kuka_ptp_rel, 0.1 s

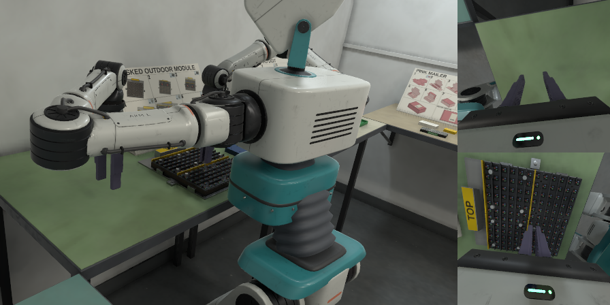R joints 113 8 -109 109 -72 69 -5, 341 14 64, 0 0 -100, -99 -14 0, 8. L joints 83 90 -74 133 96 -96 -38, 300 360 90, 0 0 -100, 99 14 0, 50. Torso joints 286. Base. Camera -501 755 551, 66 -65 -38, -66 -74 13

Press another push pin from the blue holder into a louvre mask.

R: PTP_REL {A1 -0.20, A2 -0.09, A3 -0.19, A4 0.00, A5 -0.25, A6 -0.20, A7 0.10}
R: GRIP(0.0)
